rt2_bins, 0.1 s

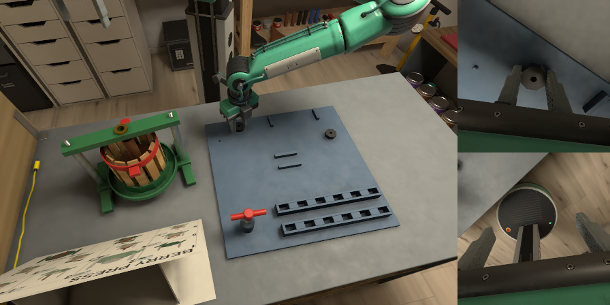R 402 -135 330, 0 0 -100, 0 -100 0, 110. L 387 279 30, -1 0 -100, -77 63 1, 32. Base. Camera 922 426 684, -53 -18 -83, -30 95 -2

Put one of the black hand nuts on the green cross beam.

0 128 128 128 128 128 128 0 129 128 137 128 128 128 200 128 128 128
